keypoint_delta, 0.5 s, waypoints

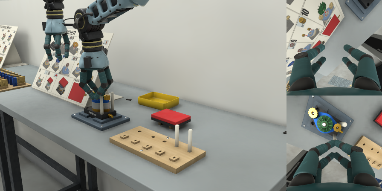R -142 267 897, 4 100 2, 96 -4 -27, 0, tips 18 -3 130, 19 7 130, -19 4 130, -19 -5 130. L -317 188 1131, 0 100 0, -13 0 -99, 44, tips 19 30 131, 19 -30 131, -19 -31 131, -19 30 131. Base. Camera 1258, 0 29 96, 100 1 0

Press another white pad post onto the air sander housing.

R504492502496500495496500495t501525483i500462470m500464471r500535471 L501500500500500505499500497t500499500i500500500m500500500r500500500 B500500500
